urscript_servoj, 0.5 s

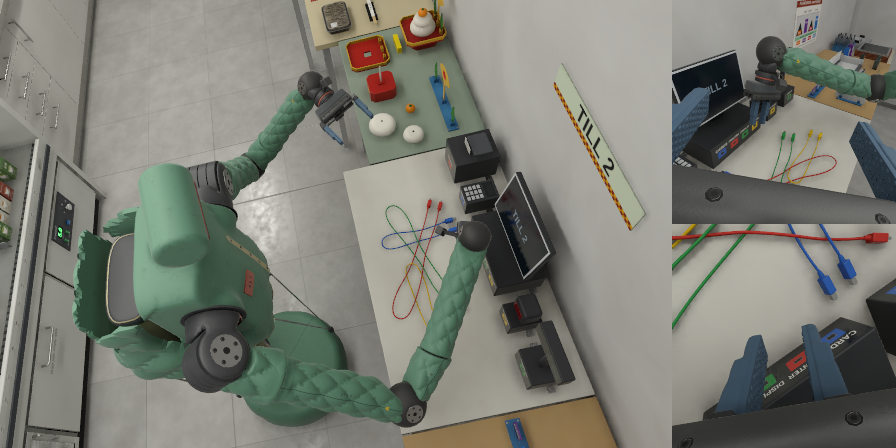R joints 49 18 -50 96 -116 97 -105, 772 60 1016, -3 35 -94, 28 90 33, 29. L joints 0 38 33 135 -70 72 -37, 526 374 1308, 48 -87 -11, -87 -47 -15, 110. Torso joints 813. Base. Camera 479 -550 2468, -5 47 -88, 97 -17 -15
servoj([0.8605, 0.3204, -0.8716, 1.6809, -2.0259, 1.6879, -1.8366]) # right
rq_move(189) # right
servoj([0.0040, 0.6586, 0.5811, 2.3631, -1.2282, 1.2568, -0.6437]) # left
rq_move(0) # left
set_torso([0.813])
set_base([0.000, 0.000, 0.0000])

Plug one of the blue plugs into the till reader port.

servoj([0.9698, 0.1617, -1.1219, 1.4632, -2.2438, 1.6662, -2.0408]) # right
servoj([0.0035, 0.6582, 0.5803, 2.3654, -1.2296, 1.2559, -0.6426]) # left
set_base([0.000, 0.000, 0.0003])
